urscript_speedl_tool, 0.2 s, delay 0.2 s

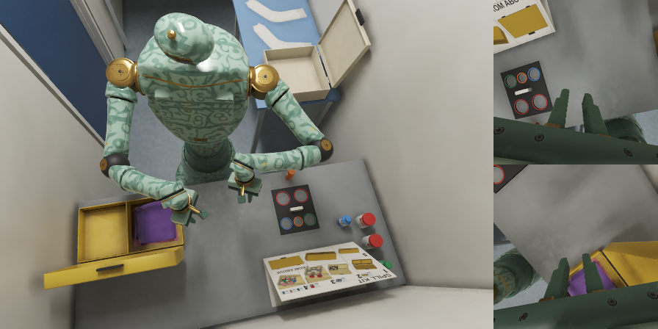R -118 1016 200, 20 97 -11, -26 -6 -96, 22. L 69 1048 279, 10 96 -27, -93 18 31, 22. Base. Camera 1304, 6 93 37, 100 -7 0

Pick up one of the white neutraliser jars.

speedl(in_tool([-0.019, -0.004, 0.097, 0.00, 0.00, 0.00]), a=5) # right
rq_move(204) # right
speedl(in_tool([-0.017, 0.017, 0.098, -0.01, -0.02, 0.00]), a=5) # left
rq_move(204) # left
set_base([0.000, 0.000, 0.00])
